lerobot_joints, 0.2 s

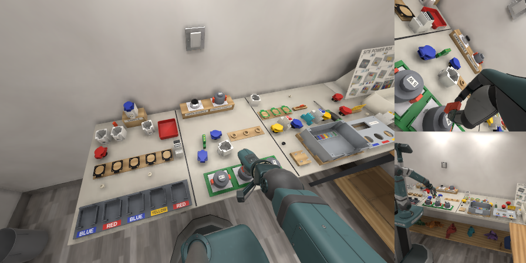R joints -72 -11 138 15 -22, 183 377 130, 24 0 -97, 1 100 0, 7, tips 15 29 124, 16 59 125, 7 43 71. Torso joints 492. Base. Head 76 55. Camera -43 243 633, 14 56 -82, 97 -24 0
{"j1.pos": -71.7, "j2.pos": -11.5, "j3.pos": 137.7, "j4.pos": 14.6, "j5.pos": -22.3, "grip.pos": 8, "thumb_x.pos": 14.9, "thumb_y.pos": 29.1, "thumb_z.pos": 124.2, "index_x.pos": 15.6, "index_y.pos": 59.2, "index_z.pos": 125.4, "middle_x.pos": 6.6, "middle_y.pos": 43.5, "middle_z.pos": 71.3, "t1.pos": 492.1, "forward.pos": 0.0, "left.pos": 0.0, "turn_left.pos": 0.0, "pan.pos": 76.1, "tilt.pos": 55.0}

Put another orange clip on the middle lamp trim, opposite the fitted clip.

{"j1.pos": -72.1, "j2.pos": -7.9, "j3.pos": 140.3, "j4.pos": 8.3, "j5.pos": -23.4, "grip.pos": 0, "thumb_x.pos": 15.9, "thumb_y.pos": 35.1, "thumb_z.pos": 123.2, "index_x.pos": 15.7, "index_y.pos": 55.2, "index_z.pos": 124.4, "middle_x.pos": 6.6, "middle_y.pos": 43.5, "middle_z.pos": 69.3, "t1.pos": 492.0, "forward.pos": 0.0, "left.pos": 0.0, "turn_left.pos": 0.0, "pan.pos": 76.1, "tilt.pos": 54.9}
